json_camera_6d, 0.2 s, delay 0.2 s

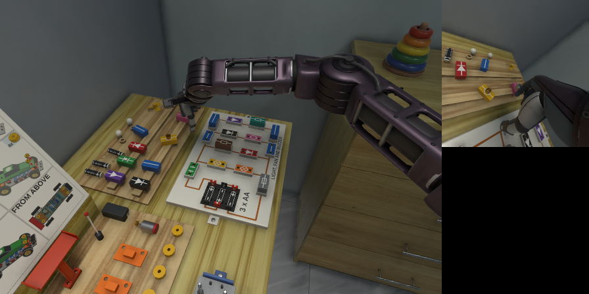R -89 -71 731, -1 72 70, -40 -64 65, 36, tips 12 6 104, 12 74 106, 5 36 62, -8 34 55, -18 33 50. Base. Camera 568, 2 -72 -70
{"arm": {"position": [-0.089, -0.071, 0.731], "rotation": [-0.914, 0.273, -0.299, -0.405, -0.641, 0.652], "gripper": 0.036, "thumb": [0.012, 0.006, 0.104], "index": [0.012, 0.074, 0.106], "middle": [0.005, 0.036, 0.062], "ring": [-0.008, 0.034, 0.055], "little": [-0.018, 0.033, 0.050]}, "base": [0.000, 0.000, 0.000]}

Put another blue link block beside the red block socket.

{"arm": {"position": [-0.089, -0.071, 0.731], "rotation": [-0.914, 0.274, -0.299, -0.405, -0.641, 0.652], "gripper": 0.037, "thumb": [0.012, 0.006, 0.104], "index": [0.012, 0.074, 0.106], "middle": [0.006, 0.036, 0.062], "ring": [-0.008, 0.034, 0.055], "little": [-0.018, 0.033, 0.050]}, "base": [0.008, -0.101, 0.130]}
